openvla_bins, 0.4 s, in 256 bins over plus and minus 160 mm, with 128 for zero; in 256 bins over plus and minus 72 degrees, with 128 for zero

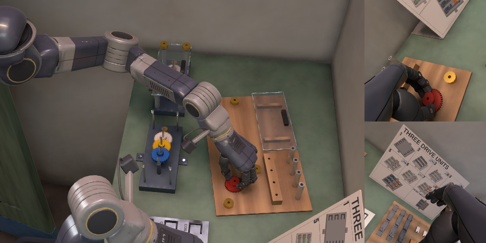R -7 246 915, -1 64 77, 100 8 -5, 96, tips 15 -12 123, 21 106 124, 4 106 125, -13 107 122, -28 104 102. L 130 144 1360, -1 64 77, -84 -43 34, 18, tips 15 -30 124, 24 -64 125, 6 -63 125, -10 -40 63, -21 -39 56. Base. Camera 1166, 1 -64 -77

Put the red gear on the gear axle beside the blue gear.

128 128 128 128 128 128 255 128 128 128 128 128 128 128 128 128 128 128 128 128 128 128 128 124 123 128 128 128 10 128 128 128 128 128 128 128 128 128 128 128 126 128 129 127 128 128 128
